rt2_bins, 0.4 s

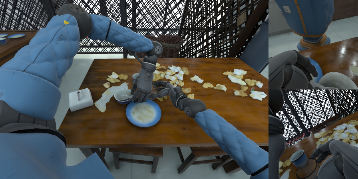R 574 295 60, -31 85 -43, 94 34 0, 72, tips 17 2 124, 27 90 125, 6 91 125, -17 91 121. L 471 334 69, -26 37 -89, 63 76 13, 23, tips 17 -27 124, 25 -67 125, 6 -66 125, -14 -67 121. Camera 200 61 458, 53 52 -67, 70 -71 0

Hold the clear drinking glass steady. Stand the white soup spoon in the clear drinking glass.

0 127 131 127 128 128 128 134 128 136 128 128 123 128 128 122 128 128 122 128 128 129 126 128 128 128 228 128 124 128 128 133 128 128 133 128 128 133 128
